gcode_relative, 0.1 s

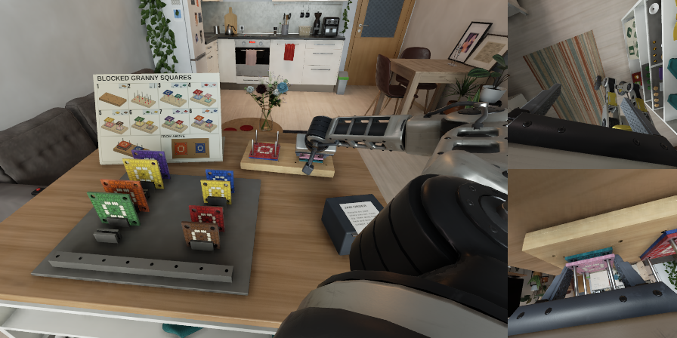R 345 -730 49, 32 -63 -71, 89 45 0, 75. L 290 330 241, 0 0 -100, 0 -100 0, 110. Base. Head -53 34. Camera 93 -71 448, 49 -66 -56, -80 -60 0

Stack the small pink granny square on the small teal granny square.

T1 G91 G1 X0.8 Y0.6 Z-0.3 A0.0 B0.0 C0.0 S90.0
